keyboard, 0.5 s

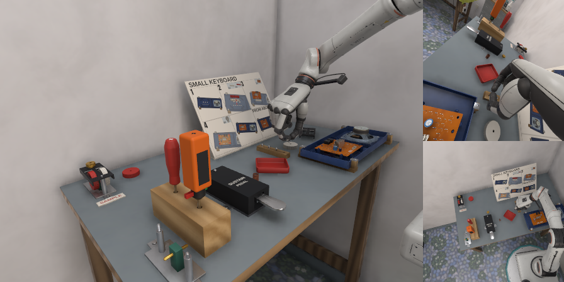R 255 302 838, -1 100 -1, -86 -1 -50, 0, tips 24 53 154, 26 77 156, 9 62 90, -14 59 80, -31 58 73. Camera 364, -1 33 94, 100 4 0

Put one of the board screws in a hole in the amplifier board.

> d88 r8 s3 e4 middle 0 1 -1 ring 0 3 -1 little -1 1 -1
